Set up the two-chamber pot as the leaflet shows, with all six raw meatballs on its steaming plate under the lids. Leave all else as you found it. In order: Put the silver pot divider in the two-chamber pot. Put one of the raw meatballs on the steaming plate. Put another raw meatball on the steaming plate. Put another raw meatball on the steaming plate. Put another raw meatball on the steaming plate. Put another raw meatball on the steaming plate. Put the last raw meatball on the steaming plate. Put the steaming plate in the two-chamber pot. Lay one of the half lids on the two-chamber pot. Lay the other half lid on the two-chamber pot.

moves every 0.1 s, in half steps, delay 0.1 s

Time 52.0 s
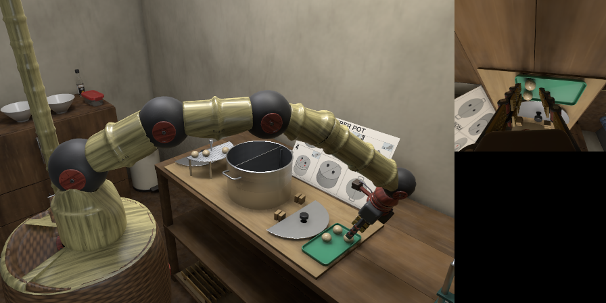C527 R596694485484590541426517435041e517576446

R496494504
hold
hold
hold
R494512505
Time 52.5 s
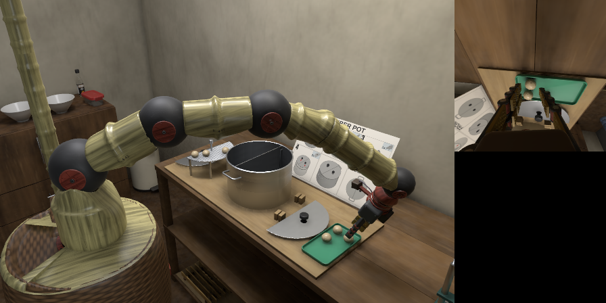C527 R596694485484590541426517435041e517575446

R491526513
R488534517
R492530515
R493526513
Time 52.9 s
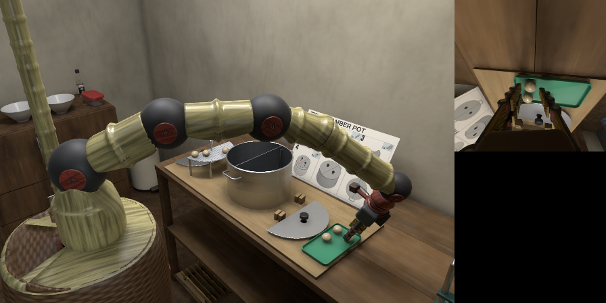C527 R595699487484590541426517435041e517579447

R493522513502500499488
R493512508
R495502503
R498494501499500498500
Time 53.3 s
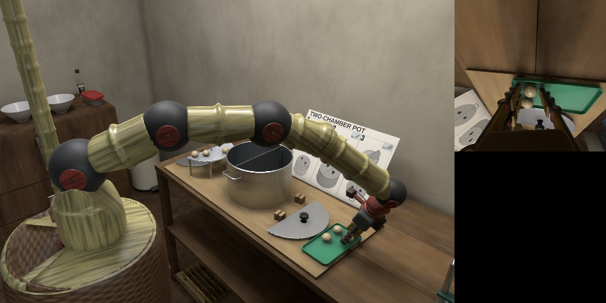C527 R594705490484589542426517435041e518582448

hold
hold
R496492500500500500497
R495470498
